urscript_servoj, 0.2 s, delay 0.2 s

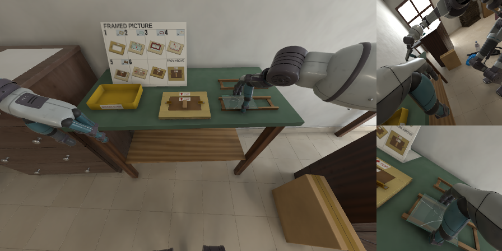R joints 131 67 -101 121 56 -62 66, 725 -280 21, 1 5 -100, 100 -3 1, 97, tips 21 -1 153, 30 116 154, 6 117 155. L joints 64 88 -23 129 128 -67 -58, 481 293 97, 0 -13 -99, 3 99 -13, 58, tips 21 -4 153, 21 -111 155, 9 -55 93. Torso joints 272. Base. Camera 257 -4 415, 64 -3 -77, -5 -100 0
servoj([2.2920, 1.1778, -1.7552, 2.1133, 0.9729, -1.0894, 1.1505]) # right
rq_move(47) # right
set_thumb([0.021, -0.001, 0.153]) # right
set_index([0.030, 0.116, 0.154]) # right
set_middle([0.006, 0.117, 0.155]) # right
servoj([1.1118, 1.5415, -0.4013, 2.2501, 2.2329, -1.1769, -1.0161]) # left
rq_move(130) # left
set_thumb([0.021, -0.004, 0.153]) # left
set_index([0.021, -0.111, 0.155]) # left
set_middle([0.009, -0.055, 0.093]) # left
set_torso([0.272])
set_base([0.000, 0.000, 0.0000])

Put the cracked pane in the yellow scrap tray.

servoj([2.3591, 1.1809, -1.7481, 2.1179, 1.0416, -1.1263, 1.1206]) # right
rq_move(85) # right
set_thumb([0.022, 0.025, 0.154]) # right
set_index([0.029, 0.097, 0.155]) # right
set_middle([0.006, 0.108, 0.155]) # right
servoj([1.1145, 1.5435, -0.3988, 2.2507, 2.2365, -1.1782, -1.0153]) # left
rq_move(131) # left
set_thumb([0.022, -0.004, 0.153]) # left
set_torso([0.270])
